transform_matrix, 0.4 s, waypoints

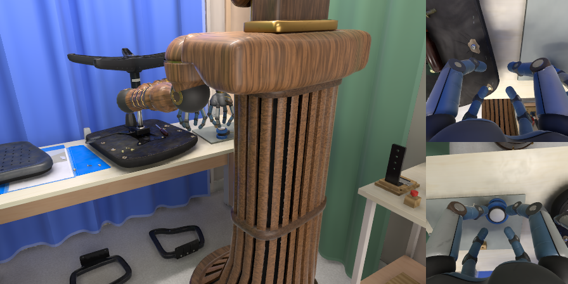R 578 -289 103, -2 0 -100, 84 55 -1, 59, tips 0 -40 179, 40 0 179, 0 39 179, -46 0 180. L 637 -124 108, 0 0 -100, 56 -83 0, 71, tips 0 45 179, 45 0 179, 0 -45 179, -45 0 178. Base. Camera -733 774 648, 74 -56 -37, -61 -79 -2
right matrix: -0.546 0.837 -0.016 0.578 0.838 0.546 -0.002 -0.289 0.007 -0.015 -1.000 0.103; gripper: 0.059; thumb: 0.000 -0.040 0.179; index: 0.040 0.000 0.179; middle: 0.000 0.039 0.179; ring: -0.046 0.000 0.180
left matrix: 0.829 0.559 -0.001 0.637 0.559 -0.829 0.000 -0.124 -0.001 -0.001 -1.000 0.108; gripper: 0.071; thumb: 0.000 0.045 0.179; index: 0.045 0.000 0.179; middle: 0.000 -0.045 0.179; ring: -0.045 0.000 0.178
base: 0.000 0.000 0.000

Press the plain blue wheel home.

right matrix: -0.546 0.837 -0.018 0.578 0.837 0.546 -0.001 -0.288 0.009 -0.016 -1.000 0.159; gripper: 0.060; thumb: 0.000 -0.039 0.179; index: 0.039 0.000 0.179; middle: -0.001 0.039 0.179; ring: -0.040 0.000 0.179
left matrix: 0.829 0.559 -0.001 0.637 0.559 -0.829 0.000 -0.124 -0.001 0.000 -1.000 0.109; middle: 0.000 -0.045 0.178; ring: -0.046 0.000 0.178
